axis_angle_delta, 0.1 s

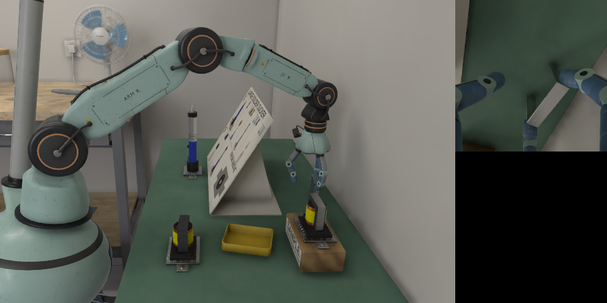R 583 -176 56, 0 0 -100, 76 -65 0, 69, tips 0 -40 147, 39 21 147, -38 20 147. Base. Camera -166 -859 501, 52 78 -35, 83 -55 3

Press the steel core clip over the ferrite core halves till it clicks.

position: 0.0 0.0 0.0; gripper: 5.5; thumb: 0.0 -0.1 0.0; index: -0.6 0.0 0.0; middle: 0.4 0.1 0.0
base: 0.0 0.0 0.0
